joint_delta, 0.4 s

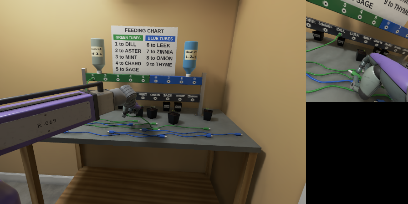R joints 13 92 54 35 -55 -21, 703 -29 70, 12 37 -92, 99 5 15, 0, tips 18 35 107, 20 56 103, 7 32 74, -8 28 69, -17 29 62. Torso joints 570. Base. Camera -4 -509 402, 87 40 -28, 42 -91 3

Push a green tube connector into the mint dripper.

R532480523572341355500t502522483i504482486m500500500r500500498l501500502 B500500500
